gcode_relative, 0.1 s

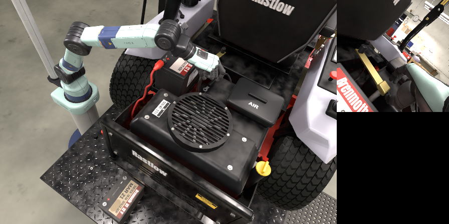R 725 132 1291, 33 11 -94, 88 32 35, 34, tips 15 23 124, 24 71 126, 7 72 126, -10 40 66, -21 39 59. Camera 859 -480 1929, -23 50 -83, 84 54 9

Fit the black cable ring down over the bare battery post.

G91 G1 X-1.1 Y-0.2 Z-0.5 A0.0 B0.0 C0.0 S33.8
